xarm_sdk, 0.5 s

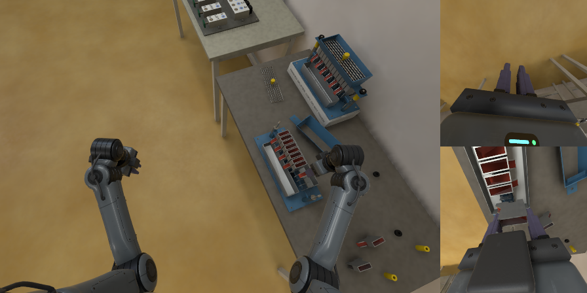R 469 -331 199, 5 -1 -100, 50 -86 3, 54. L 360 370 206, 0 0 -100, 100 0 0, 17. Base. Camera 215 9 966, 36 6 -93, 16 -99 0
right.set_servo_cartesian([469.3, -331.3, 199.4, 178.0, -1.9, 30.3])
right.set_gripper_position(486)
left.set_servo_cartesian([360.3, 370.3, 205.8, -179.8, 0.1, 89.9])
left.set_gripper_position(155)
base.move(0.0, 0.0, 0.0)

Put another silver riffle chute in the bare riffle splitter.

right.set_servo_cartesian([478.8, -303.5, 182.4, 180.0, -0.1, 29.9])
right.set_gripper_position(441)
left.set_servo_cartesian([360.6, 370.0, 205.9, -179.8, 0.1, 89.9])
